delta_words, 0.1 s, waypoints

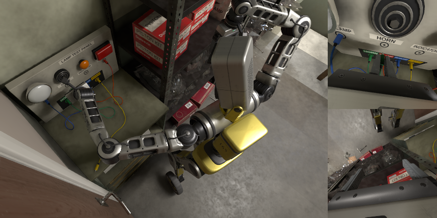R 309 675 690, -3 100 0, -84 -3 -54, 110. L -412 921 572, -56 65 52, 68 1 73, 12. Base. Camera 1094, 6 89 46, 100 -7 0

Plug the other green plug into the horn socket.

R tipaway 0 L left 2 away 2 tipaway 0 close 12 B500500500
